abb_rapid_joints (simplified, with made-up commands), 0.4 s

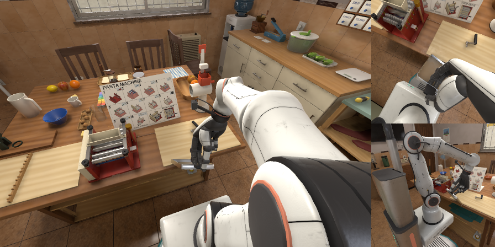R joints 23 -16 132 -14 94 -47, 281 -14 196, -69 31 -66, 71 9 -70, 31, tips 23 39 176, 34 92 179, 9 92 178, -15 61 79, -31 60 72. Torso joints 417. Base. Head -18 46. Camera 17 132 725, 66 -21 -72, -30 -95 0
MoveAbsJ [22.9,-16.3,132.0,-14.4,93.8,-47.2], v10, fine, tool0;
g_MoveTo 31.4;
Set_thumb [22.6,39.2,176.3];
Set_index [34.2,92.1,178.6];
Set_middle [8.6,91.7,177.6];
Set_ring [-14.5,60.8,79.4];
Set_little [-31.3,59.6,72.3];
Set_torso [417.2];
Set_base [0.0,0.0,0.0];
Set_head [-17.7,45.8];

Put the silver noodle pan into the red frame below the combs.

MoveAbsJ [5.0,-16.1,130.7,-27.0,96.3,-32.3], v200, fine, tool0;
g_MoveTo 16.6;
Set_thumb [26.7,76.4,163.2];
Set_index [31.0,70.3,171.3];
Set_middle [7.6,73.3,169.0];
Set_ring [-14.2,60.6,79.6];
Set_little [-30.7,59.5,72.2];
Set_base [0.1,0.0,0.0];
Set_head [-17.6,45.9];
